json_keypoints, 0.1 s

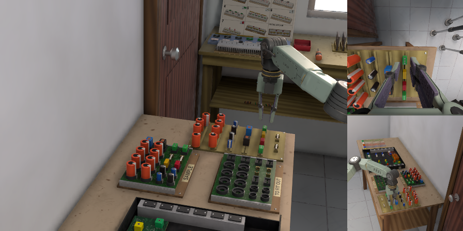R 553 -312 71, -1 0 -100, -77 63 1, 24. Base. Camera 1544 939 809, -40 -81 -43, -90 44 3
{"arm": {"points": [554.1, -312.7, 191.2, 570.5, -326.4, 71.0, 536.1, -298.3, 71.3]}, "base": [0.0, 0.0, 0.000]}

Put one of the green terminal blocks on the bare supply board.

{"arm": {"points": [553.4, -312.3, 178.2, 570.5, -326.4, 58.2, 536.1, -298.2, 58.2]}, "base": [0.2, 0.0, 0.000]}
